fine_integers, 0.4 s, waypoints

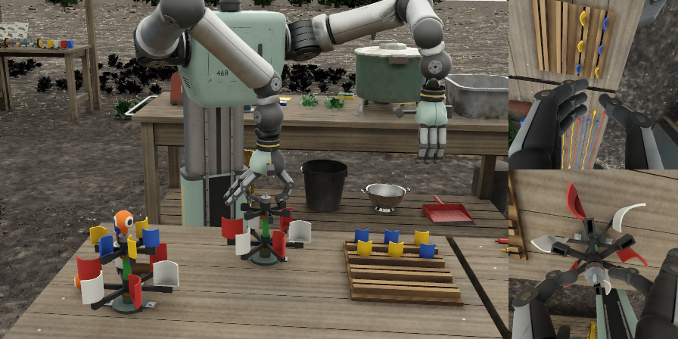R 411 -32 1008, -1 -1 -100, -26 -97 1, 41, tips 0 -30 128, 23 103 129, 0 28 130, -23 102 129. L 558 356 1134, 0 0 -100, -92 39 0, 17, tips 0 18 145, 23 -16 147, 0 -17 147, -23 -16 146. Base. Camera 1661 -599 1550, -87 37 -31, 39 92 1
41120,-3191,100774,31073,-4057,-66,4084,0,-3025,12843,2303,10283,12902,0,2829,13034,-2303,10232,12896,55766,35589,113363,-17338,26174,-38,1677,0,1777,14472,2303,-1619,14652,0,-1671,14686,-2303,-1611,14644,0,0,0

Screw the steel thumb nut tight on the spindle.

41165,-3482,100756,29683,10077,-159,3049,0,-2425,12843,2303,10245,12944,0,2329,13034,-2303,10183,12986,55775,35543,113361,-17266,26233,-64,1673,0,1804,14471,2303,-1629,14648,0,-1728,14617,-2303,-1603,14635,6,9,0
